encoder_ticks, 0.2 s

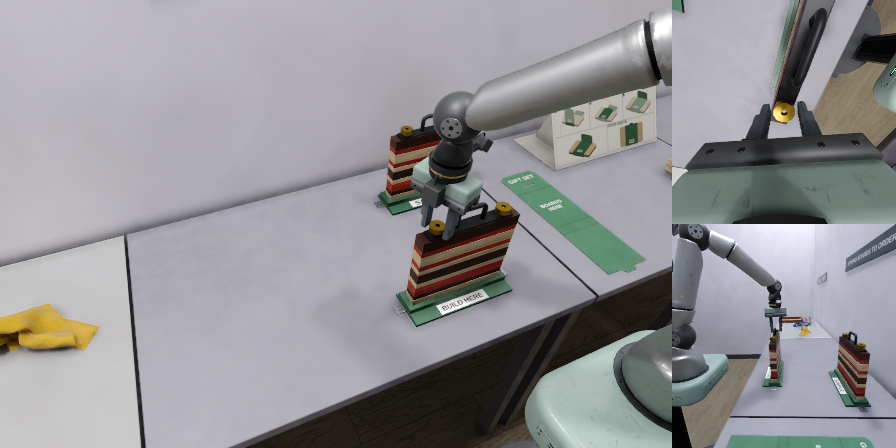R joints -15 13 19 113 -5 56 -75, 407 230 224, 0 0 -100, -93 -37 0, 38. Torso joints 508. Camera -69 631 777, 68 -28 -68, -39 -92 -1
1877,2192,2268,3331,1990,2680,1197,38,508

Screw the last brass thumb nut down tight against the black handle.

1894,2194,2287,3331,1984,2680,889,38,508
